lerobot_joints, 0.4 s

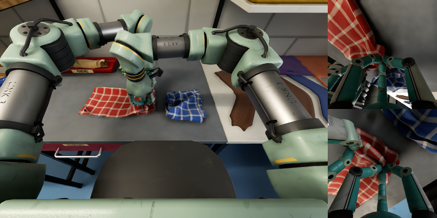R joints 99 1 -91 95 -124 109 54, 446 85 819, 13 -2 -99, -99 -10 -13, 2, tips 0 -10 143, 7 4 143, -7 4 142. L joints 101 15 -102 68 -102 116 5, 529 78 823, -28 -2 -96, 95 -15 -27, 2, tips 0 9 143, 8 -4 142, -7 -4 141. Torso joints 178. Base. Head 0 52. Camera 102 1 1207, 62 0 -79, 0 -100 0
{"right_j1.pos": 98.8, "right_j2.pos": 0.6, "right_j3.pos": -91.0, "right_j4.pos": 95.2, "right_j5.pos": -124.2, "right_j6.pos": 109.5, "right_j7.pos": 53.8, "right_grip.pos": 1, "right_thumb_x.pos": 0.0, "right_thumb_y.pos": -10.1, "right_thumb_z.pos": 142.8, "right_index_x.pos": 7.0, "right_index_y.pos": 3.8, "right_index_z.pos": 142.6, "right_middle_x.pos": -7.4, "right_middle_y.pos": 3.8, "right_middle_z.pos": 142.2, "left_j1.pos": 101.2, "left_j2.pos": 14.9, "left_j3.pos": -102.2, "left_j4.pos": 68.4, "left_j5.pos": -101.8, "left_j6.pos": 116.0, "left_j7.pos": 4.6, "left_grip.pos": 1, "left_thumb_x.pos": 0.0, "left_thumb_y.pos": 9.2, "left_thumb_z.pos": 142.8, "left_index_x.pos": 8.4, "left_index_y.pos": -4.4, "left_index_z.pos": 142.1, "left_middle_x.pos": -6.7, "left_middle_y.pos": -3.9, "left_middle_z.pos": 141.4, "t1.pos": 178.4, "forward.pos": 0.0, "left.pos": 0.0, "turn_left.pos": 0.0, "pan.pos": -0.1, "tilt.pos": 51.5}

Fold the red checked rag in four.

{"right_j1.pos": 95.7, "right_j2.pos": 1.5, "right_j3.pos": -90.6, "right_j4.pos": 92.0, "right_j5.pos": -123.6, "right_j6.pos": 109.3, "right_j7.pos": 57.1, "right_grip.pos": 12, "right_thumb_x.pos": 0.0, "right_thumb_y.pos": 8.7, "right_thumb_z.pos": 131.3, "right_index_x.pos": -18.1, "right_index_y.pos": -10.5, "right_index_z.pos": 121.4, "right_middle_x.pos": 17.2, "right_middle_y.pos": -9.6, "right_middle_z.pos": 122.2, "left_j1.pos": 99.2, "left_j2.pos": 13.4, "left_j3.pos": -103.0, "left_j4.pos": 64.2, "left_j5.pos": -100.5, "left_j6.pos": 117.0, "left_j7.pos": 1.9, "left_grip.pos": 11, "left_thumb_x.pos": 0.0, "left_thumb_y.pos": -8.9, "left_thumb_z.pos": 130.7, "left_index_x.pos": -16.6, "left_index_y.pos": 9.5, "left_index_z.pos": 122.0, "left_middle_x.pos": 16.0, "left_middle_y.pos": 9.5, "left_middle_z.pos": 122.5, "t1.pos": 178.4, "forward.pos": 0.0, "left.pos": 0.0, "turn_left.pos": 0.0, "pan.pos": -0.1, "tilt.pos": 51.5}
